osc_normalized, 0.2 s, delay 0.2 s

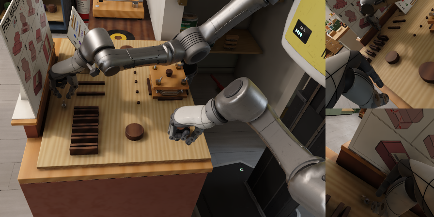R 784 -258 58, 8 -2 -100, 98 -18 8, 4, tips 16 35 134, 17 64 135, 7 47 79, -11 44 71. L 473 55 126, 0 0 -100, -83 55 0, 6, tips 16 -34 135, 17 -67 136, 7 -47 80, -11 -44 71. Base. Camera 741 522 735, -28 -67 -69, -95 28 11

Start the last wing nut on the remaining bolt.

[0.008, 0.001, -0.060, 0.000, 0.000, 0.000, 0.90, -0.001, -0.020, 0.008, -0.004, 0.025, 0.005, -0.001, -0.001, 0.016, 0.000, 0.001, 0.014, 0.000, -0.002, 0.000, 0.000, 0.000, 0.000, 0.87, 0.000, 0.000, 0.000, 0.000, 0.000, 0.000, 0.000, 0.000, 0.000, 0.000, 0.000, 0.000, 0.000, 0.000, 0.000]
